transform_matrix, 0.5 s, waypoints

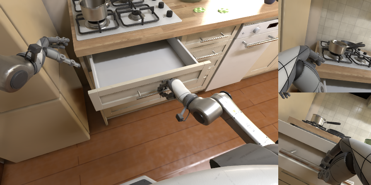R 498 -263 795, 55 28 -79, 82 0 57, 0, tips 17 41 134, 24 58 135, 7 55 133, -11 53 130. L 637 67 1000, 31 -72 -62, -95 -24 -19, 104, tips 9 10 133, 25 -112 135, 7 -113 135, -11 -113 131. Camera 124 -25 1358, 57 -19 -80, -32 -95 0
right matrix: -0.161 0.819 0.550 0.498 0.961 0.002 0.278 -0.263 0.227 0.573 -0.787 0.795; gripper: 0.000; thumb: 0.017 0.041 0.134; index: 0.024 0.058 0.135; middle: 0.007 0.055 0.133; ring: -0.011 0.053 0.130
left matrix: 0.013 -0.951 0.307 0.637 -0.645 -0.243 -0.725 0.067 0.764 -0.188 -0.616 1.000; gripper: 0.104; thumb: 0.009 0.010 0.133; index: 0.025 -0.112 0.135; middle: 0.007 -0.113 0.135; ring: -0.011 -0.113 0.131

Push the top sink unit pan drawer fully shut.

right matrix: -0.179 0.751 0.636 0.691 0.962 -0.002 0.273 -0.263 0.207 0.661 -0.722 0.800; thumb: 0.021 0.073 0.119; index: 0.022 0.043 0.128; middle: 0.006 0.050 0.131; ring: -0.011 0.051 0.129
left matrix: 0.012 -0.951 0.308 0.638 -0.643 -0.243 -0.726 0.067 0.766 -0.189 -0.615 1.000
